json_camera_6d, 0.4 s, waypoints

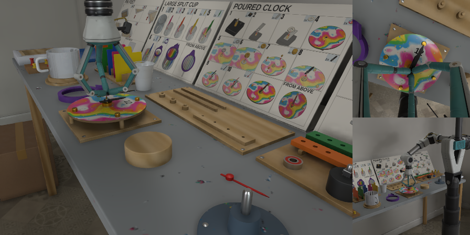R -168 -37 704, 0 92 39, 41 36 -84, 7, tips 0 -8 166, 8 4 167, -10 6 167. Camera 284, 0 -92 -39
{"arm": {"position": [-0.168, -0.037, 0.704], "rotation": [0.910, -0.163, 0.381, 0.414, 0.355, -0.838], "gripper": 0.007, "thumb": [0.000, -0.008, 0.166], "index": [0.008, 0.004, 0.167], "middle": [-0.010, 0.006, 0.167]}}

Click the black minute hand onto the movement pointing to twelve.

{"arm": {"position": [-0.169, -0.033, 0.704], "rotation": [0.924, -0.149, 0.352, 0.382, 0.362, -0.850], "gripper": 0.000, "thumb": [0.000, 0.000, 0.162], "index": [-0.002, -0.001, 0.161], "middle": [0.000, -0.001, 0.161]}}
